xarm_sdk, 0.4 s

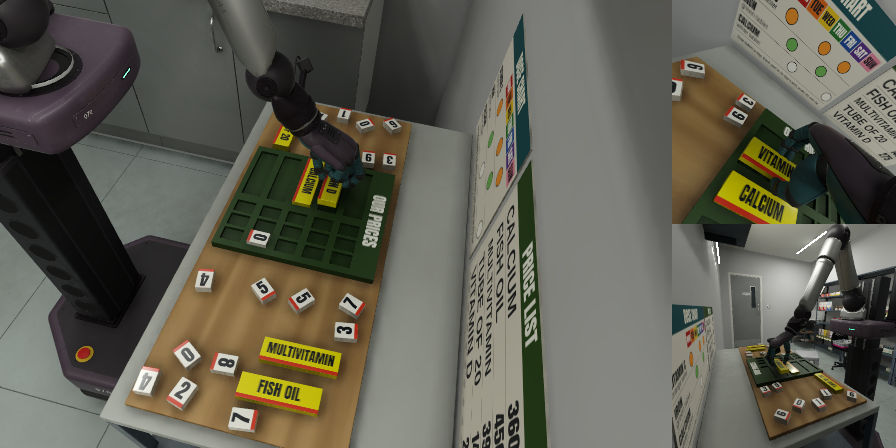R 551 71 60, 0 0 -100, 100 -1 0, 31, tips 15 24 124, 23 70 125, 6 70 124, -10 43 56, -22 42 51. Base. Camera 642 -515 682, -8 61 -79, 97 22 7
arm.set_servo_cartesian([551.4, 70.9, 59.6, -179.8, -0.2, 89.7])
arm.set_gripper_position(273)
arm.move_thumb(14.6, 24.1, 124.0)
arm.move_index(23.4, 70.0, 124.6)
arm.move_middle(6.2, 69.9, 124.5)
arm.move_ring(-10.4, 43.1, 55.7)
arm.move_little(-21.9, 41.8, 50.7)
base.move(0.0, 0.0, 0.0)

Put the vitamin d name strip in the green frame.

arm.set_servo_cartesian([552.4, 68.5, 48.0, -180.2, -0.3, 90.2])
arm.set_gripper_position(145)
arm.move_thumb(16.0, 42.1, 119.7)
arm.move_index(22.5, 61.1, 122.7)
arm.move_middle(5.9, 60.8, 121.6)
arm.move_ring(-10.6, 43.4, 55.5)
arm.move_little(-21.2, 41.0, 51.5)
base.move(0.0, -0.1, 0.0)
